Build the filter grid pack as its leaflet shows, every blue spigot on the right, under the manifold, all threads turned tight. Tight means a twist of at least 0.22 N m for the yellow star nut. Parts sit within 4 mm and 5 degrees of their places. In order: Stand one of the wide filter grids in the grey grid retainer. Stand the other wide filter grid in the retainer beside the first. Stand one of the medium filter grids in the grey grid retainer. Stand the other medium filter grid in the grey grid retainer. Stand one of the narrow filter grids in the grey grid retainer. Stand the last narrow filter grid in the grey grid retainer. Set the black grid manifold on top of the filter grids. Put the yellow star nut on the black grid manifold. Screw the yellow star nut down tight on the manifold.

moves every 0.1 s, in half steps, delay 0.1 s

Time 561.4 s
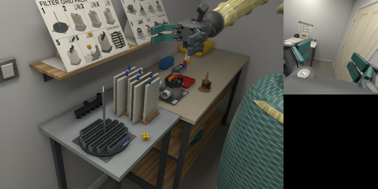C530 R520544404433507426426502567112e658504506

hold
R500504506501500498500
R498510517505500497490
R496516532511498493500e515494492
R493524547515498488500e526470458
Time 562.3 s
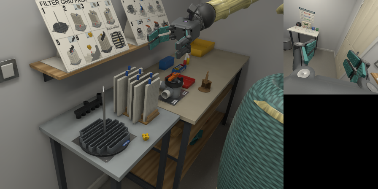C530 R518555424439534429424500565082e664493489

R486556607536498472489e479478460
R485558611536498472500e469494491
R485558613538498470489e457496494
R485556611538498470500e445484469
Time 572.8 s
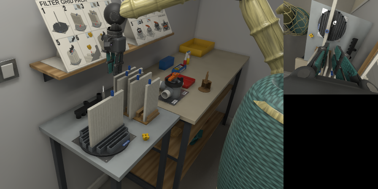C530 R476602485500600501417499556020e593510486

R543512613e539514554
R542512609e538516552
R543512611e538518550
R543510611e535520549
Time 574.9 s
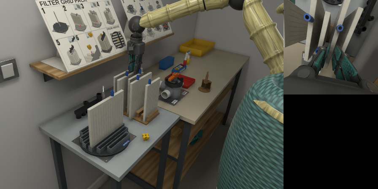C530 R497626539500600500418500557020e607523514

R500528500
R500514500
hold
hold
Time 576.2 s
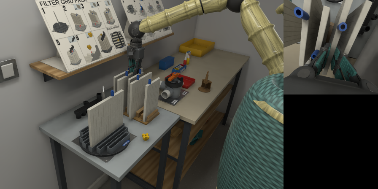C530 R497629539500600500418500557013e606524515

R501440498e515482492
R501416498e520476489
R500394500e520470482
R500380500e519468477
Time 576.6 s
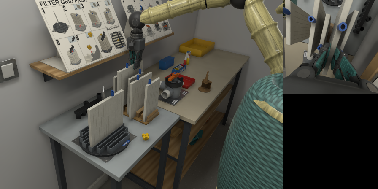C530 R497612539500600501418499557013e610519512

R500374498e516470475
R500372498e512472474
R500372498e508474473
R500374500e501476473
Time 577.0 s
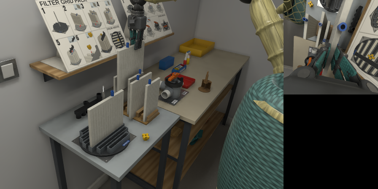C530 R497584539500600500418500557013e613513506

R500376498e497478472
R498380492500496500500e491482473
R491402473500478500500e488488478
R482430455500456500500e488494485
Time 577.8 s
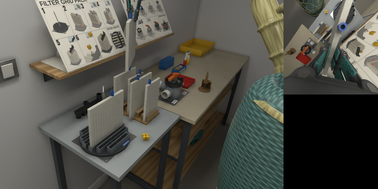C530 R491553524500600501400500505013e610509499

R470494415500414500500e482510501
R469496417498414500500e475514500
R465498420498414500500e469516500
R463498421498414500500e464518497
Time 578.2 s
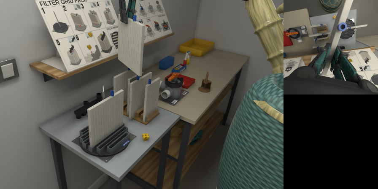C530 R484552503500600501423500436013e604512499

R461500421500414500500e457520494
R460502424500414500500e453522493
R458500426500414500500e450522490
R457502428500414498500e447526487
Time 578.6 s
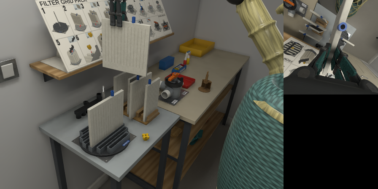C530 R475552486500600501478501402013e594516497

R455502429500414500500e442526482
R453504429500414500500e441528478
R453504429500414500500e440530474
R451506430500414500500e439530470
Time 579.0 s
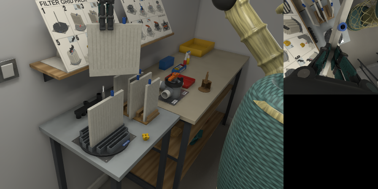C530 R465553470500600500543500410013e581522492

R457516437500418500500e446530473
R464532447500424500500e454532483
R477566465500452500500e473534507
R487602483e489534530
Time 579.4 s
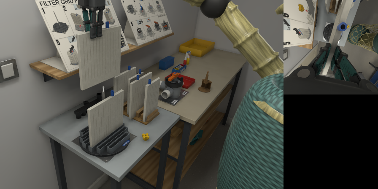C530 R457561459500600501583501444013e572529489

R495620495e496538542
R500624500e499540544
R502626501e498542540
R500624500e494542534
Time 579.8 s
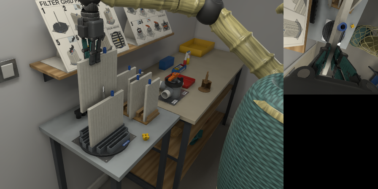C530 R456589458500600500583501444013e571538498

R500614502e490540527
R500600502e491538523
R502576500e492530517
R501550498
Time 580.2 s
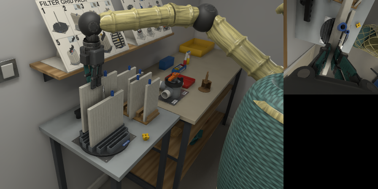C530 R456611458500600500583500444013e569546503

R501534498
R502524500
R500510500
R500502500
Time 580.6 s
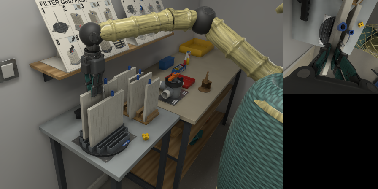C530 R456617458500600500583500444013e569548504

hold
hold
R500506500
R500516502
R502524501
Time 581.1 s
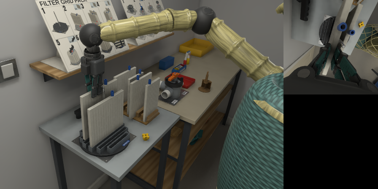C530 R456619458500600500583500444013e568549504

R502526500e495516505
R500528500
R498532500
R498530500
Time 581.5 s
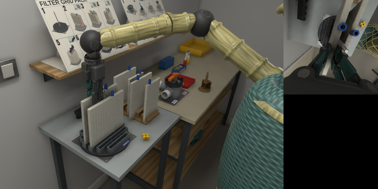C530 R456625458500600500582500443013e567552505

R500522500
R500510502
hold
hold
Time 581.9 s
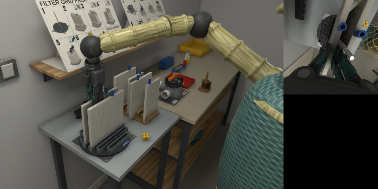C530 R456628458500600500582500443013e567553505

R500500500500500500510
R500500500500500500506
hold
hold
R500498498
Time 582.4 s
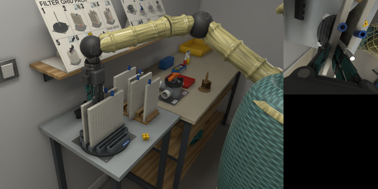C530 R456628458500600500582500443020e567553505

R500488498
R500472498e504492499
R500444498e504482493
R499420496e507468486
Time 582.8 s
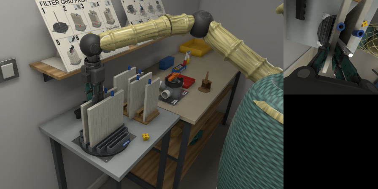C530 R456624458500600500582500443020e568551505

R499398494e509460479
R504392501e514458482
R530424536e539468515
R558464574e565480552
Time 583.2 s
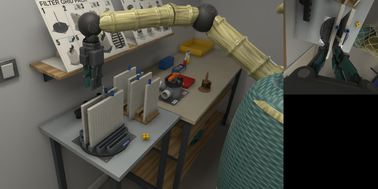C530 R457603459500600500582500443020e572542503

R576496596500500500500e580494572
R579508598e585500573
R577514592e584506569
R575514592e585508565
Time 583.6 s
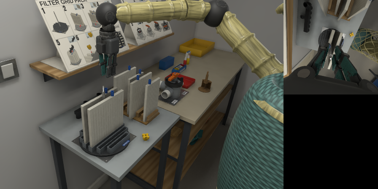C530 R473602479500600500583501444020e591542519

R576516596e585510559
R577516598e586512554
R578514596e586516553
R575512592e584516547
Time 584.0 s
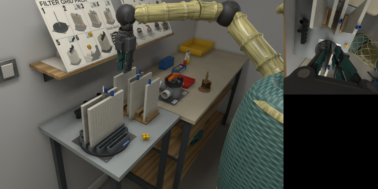C530 R490605500500600500583500444020e610545532

R572516589e580518539
R564520581e572518533
R543536555e548522527
R522552529e523524519
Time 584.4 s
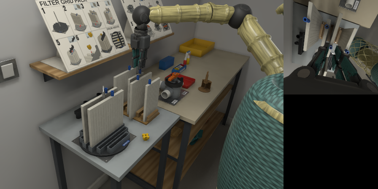C530 R504609519500600500582500443020e625549540

R506550509e507522513
R500532500
R500514498
hold
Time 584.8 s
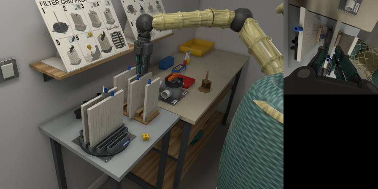C530 R506618521500600500583500444020e626552541

hold
hold
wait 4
R500510498
R498522499
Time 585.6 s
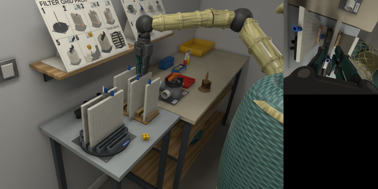C530 R506618521500600500583500444020e625552541

R498536500
R500546500
R500542500e498522509
R500528500
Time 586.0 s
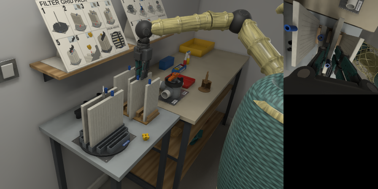C530 R506626521500600500583500444020e625554542

R500512500
R500502498
R500500498500500500480
hold
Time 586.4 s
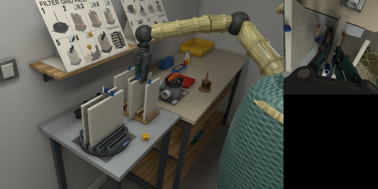C530 R506629521500600500583500444020e624557543

hold
hold
hold
hold
R500486500
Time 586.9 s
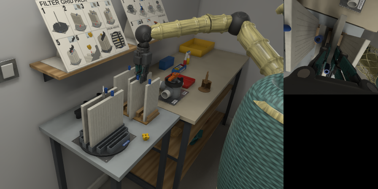C530 R506630521500600500583500444013e624557543

R500470500
R500442498e506478492
R501416498e505470488
R500394498e506460482
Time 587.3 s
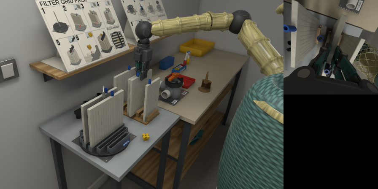C530 R506620521500600500583500444013e625552541

R500380498e504452476
R500374498e503450472
R500374498e501452473
R500374500e497454472
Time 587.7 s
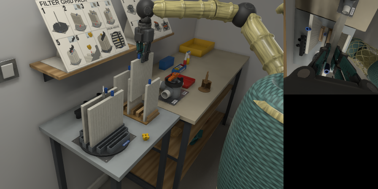C530 R506594521500600500582500443013e626542536

R500374500e494452468
R499376496e489454466
R496380493502502500500e484454463
R487404481502522500500e477456458
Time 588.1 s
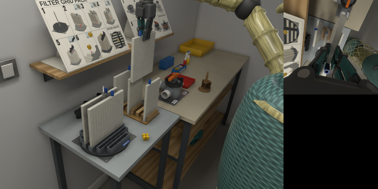C530 R506567521501600500582500443013e624532528

R475432467500544500500
R469462458500564500500
R465480453500580500500e474460453
R464490447500586502500e472464454
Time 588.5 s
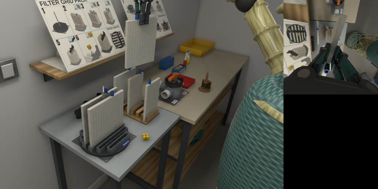C530 R501554514501600500555499417013e618522518

R461492446500586502500e471462450
R460494446500586500500e466462447
R457494445500586500500e463466443
R454498448500586500500e462468440
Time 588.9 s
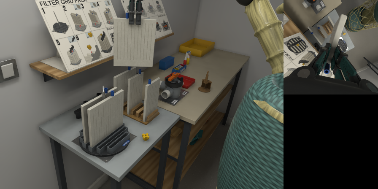C530 R493552503500600500501500400013e612516510

R454498450500586500500e459470436
R452498450500586502500e458474434
R450500451502586501500e457480435
R449500453500586500500e452482432
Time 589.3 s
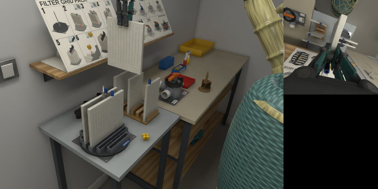C530 R482552491500600500433500426013e601509492

R445502456500586500500e447486431
R444502457500586500500e445494431
R442502457500586502500e443500432
R442504459502586501500e443506430
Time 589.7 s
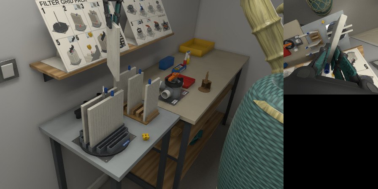C530 R469553481501600500402501482013e588508477

R445506460502586500500e443510432
R447514462500584500500e448514441
R455530468500576502500e460520473
R470568481500546502500e479520505
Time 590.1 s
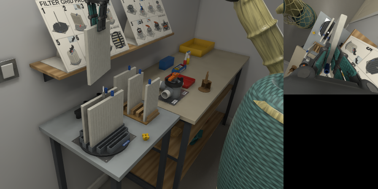C530 R459554473501600500408501538013e579510466

R485602491e492514518
R495620497e498512523
R500624498500500500500e496514524
R500624500e493516522
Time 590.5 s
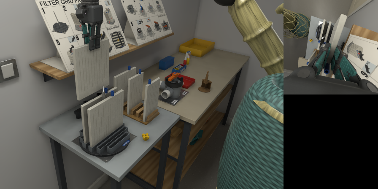C530 R454578470500600500417500556013e575514469

R500622500e489520521
R502614501e486522518
R502600500e485522514
R502576500
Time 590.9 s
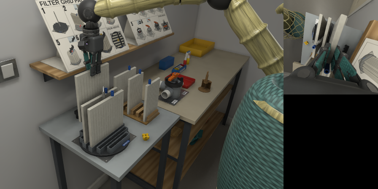C530 R454604470500600501417500557013e572519473

R500552500
R502534500
R501524498
R500510500
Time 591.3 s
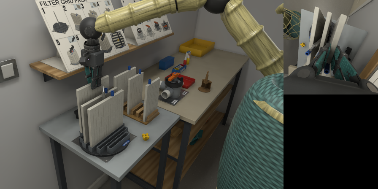C530 R454616470500600500417500556013e570521474

R500502500
hold
hold
R500508500
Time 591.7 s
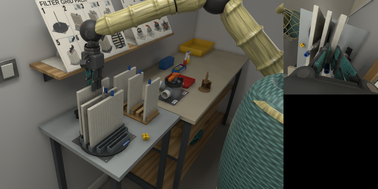C530 R454616470500600501417500556013e570521474

R500518502
R502524501
R502526501e497508511
R502528500
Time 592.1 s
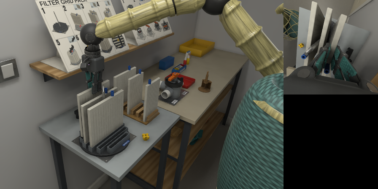C530 R455622471500600501417500556013e569523475

R500530500
R498528500
R500522500
R500512500
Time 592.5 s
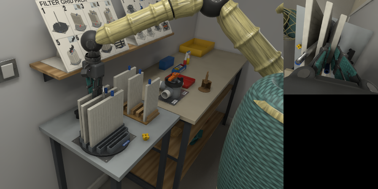C530 R454628471501600500417500556013e567525476

hold
hold
R500500500500500500510
R500500500500500500506
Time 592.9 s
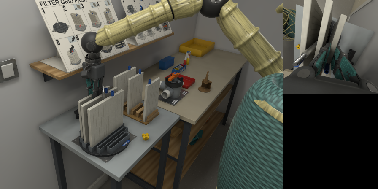C530 R454628471500600500417500556014e567525476

hold
hold
R500492498
R500482498
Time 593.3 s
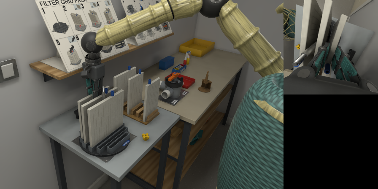C530 R454628471501600500417500556020e567525476

R502460500
R502436500e518482497
R506414509500500502500e527474501
R515404525e536468505
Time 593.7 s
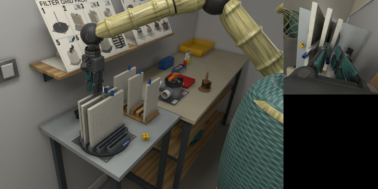C530 R455617471500600500417500556020e569522475

R530422552503500503503e548466519
R545462581506500507500e559470537
R555492602506500509500
R558506607504500509500
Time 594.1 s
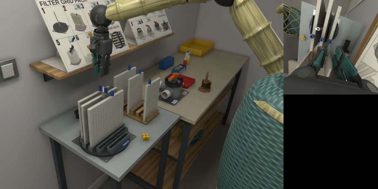C530 R464604488495600504418494556023e584514482

R558508605506500509500e565484552
R558508605506500509500e565490552
R558508607506500509503e564492548
R558508607506500509500e563494546
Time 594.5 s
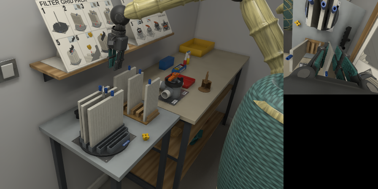C530 R476606511488599508418485556026e598511493

R554508600506500509500e558498543
R548514593508500508500e552502541
R529526575
R506544548502500501500
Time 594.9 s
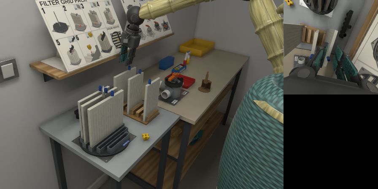C530 R486609530482598512419479555026e608511501

R488550528
R485538512
R493520504
R500506500
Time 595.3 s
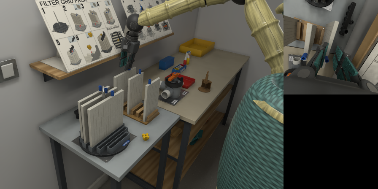C530 R484618536482598512419478555026e605516505

R500500500
hold
hold
R502510501500500502500
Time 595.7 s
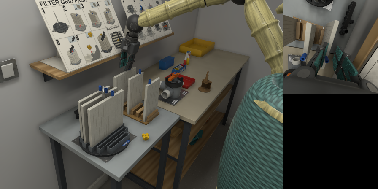C530 R484618536482598513419478555026e604516505

R505522503501500504500
R503536503e498510509
R500546502500502502500e490514511
R500542502e489512507
